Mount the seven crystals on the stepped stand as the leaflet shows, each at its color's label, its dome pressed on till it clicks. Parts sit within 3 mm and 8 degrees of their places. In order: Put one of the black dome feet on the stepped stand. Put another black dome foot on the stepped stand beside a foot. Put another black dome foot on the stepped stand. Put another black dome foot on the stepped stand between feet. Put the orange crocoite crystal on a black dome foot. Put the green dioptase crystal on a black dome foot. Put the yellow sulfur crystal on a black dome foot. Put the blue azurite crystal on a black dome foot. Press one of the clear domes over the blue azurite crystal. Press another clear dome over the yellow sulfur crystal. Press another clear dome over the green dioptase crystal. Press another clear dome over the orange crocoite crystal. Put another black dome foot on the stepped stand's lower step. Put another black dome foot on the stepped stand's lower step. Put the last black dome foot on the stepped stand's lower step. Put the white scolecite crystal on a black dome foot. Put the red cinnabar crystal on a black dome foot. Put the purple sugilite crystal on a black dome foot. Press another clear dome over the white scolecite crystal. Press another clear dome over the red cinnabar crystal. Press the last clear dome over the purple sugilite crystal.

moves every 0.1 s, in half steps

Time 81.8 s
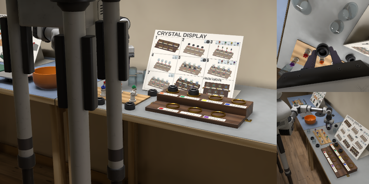C517 R484618707500600501598500518042e409555658

R591490438498516499500
R590488440498514499500
R591490438500514500500
R591490438500516500500
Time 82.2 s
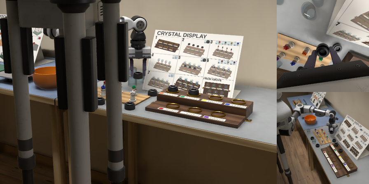C517 R503616694500600500600500508042e419553663

R591488438498516499500
R590488440498516499500
R590488440500516500500
R590490440500516500500
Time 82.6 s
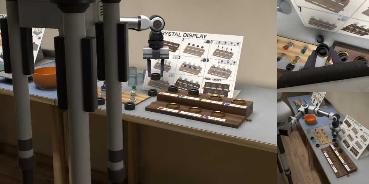C517 R522614682500600500600500496042e434552668

R590488440500516500500
R590488440500516500500
R590488437500516500500
R590490437498516499500
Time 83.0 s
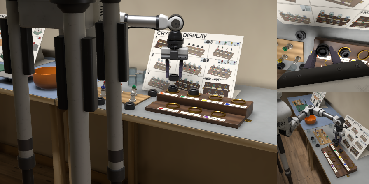C517 R541611669499600500599501484042e452550670

R591488438500516497500
R591488438501516498500
R591488438500516500500
R590488440500514500500
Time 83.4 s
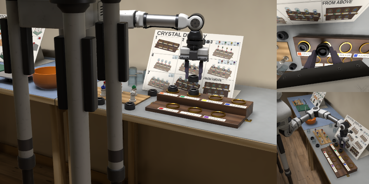C517 R558609657500600500597500474042e471549668

R590488440500514500500
R590488440501516498500
R591490438500516497500
R590490440498516499500
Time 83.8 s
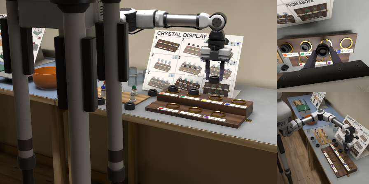C517 R580606643500600500593500462042e491548661

R587490440500516500500
R582494444501516498500
R569506452501512498500
R551518466498510499500
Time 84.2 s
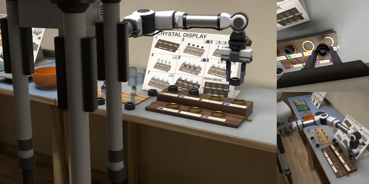C517 R596606631500600500588500453042e509549651

R529524482
R511524496
R502518501501500498500
R499510502
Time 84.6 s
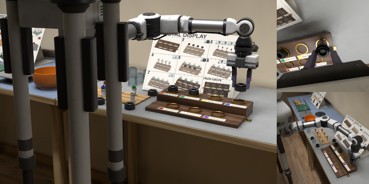C517 R600611629500600500587500450042e512552648

hold
hold
hold
R496524499
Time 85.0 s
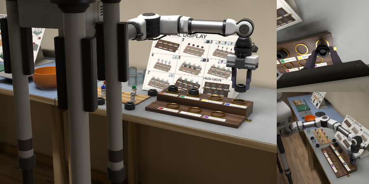C517 R600611629500600500587500450042e512552648

R493546500
R494554501
R499544502
R501530498
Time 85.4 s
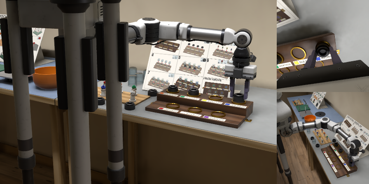C517 R599621629500600500587500450042e511557649

R501520498
R500510500
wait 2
R500504500500500500522
hold
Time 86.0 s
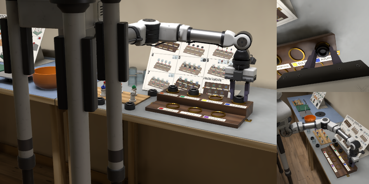C517 R599623629500600500587500450042e511558649

hold
hold
hold
hold
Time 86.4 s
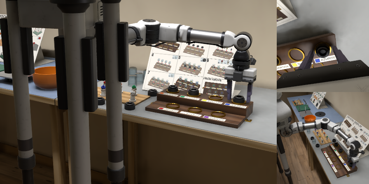C517 R599623629500600500587500450064e511558649

R499488502
R499470502
R492448507
R480432517
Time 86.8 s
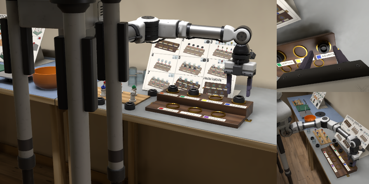C517 R599618630500600500587500450064e511555650

R462434537
R440452557
R427476570e428494546
R422494577
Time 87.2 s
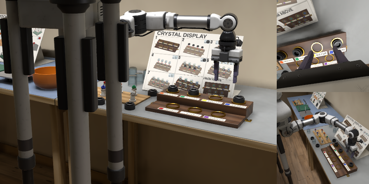C517 R585607642501600500587499450064e499550657

R421508576
R419512574
R416514572
R414514571
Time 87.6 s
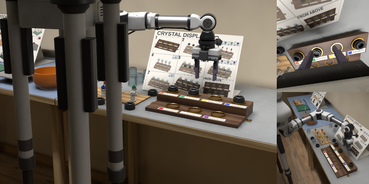C517 R568609658501600500587499450064e480551666

R412514567500500503500
R410514563
R407514560
R407514558
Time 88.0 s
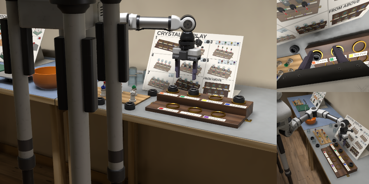C517 R552612669500600500587500450064e461552670

R406514555
R403514552
R404516551
R407516548
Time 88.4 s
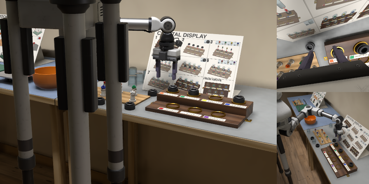C517 R529615682500600500587500450064e442554669

R419522542
R436528532
R460532520
R483528510
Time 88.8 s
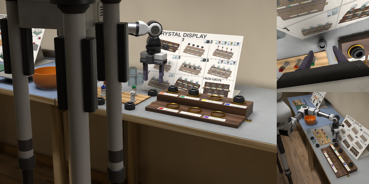C517 R517621688500600499587500450064e430556667

R498522503
R500514500
R500508500
hold
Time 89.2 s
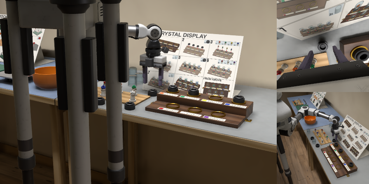C517 R517624688500600499587500450064e430558667

hold
hold
R500518500
R498536499
R498544499
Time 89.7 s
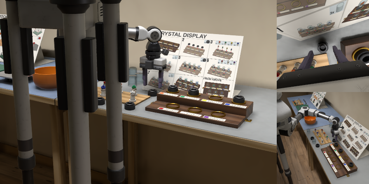C517 R517628688500600500587500450064e430560667

R498538499
R500526500
R500518500
hold
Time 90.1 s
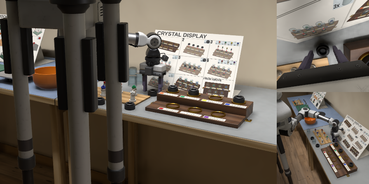C517 R517634687500600500587500450064e430563667

hold
hold
R500500500500500500475
hold
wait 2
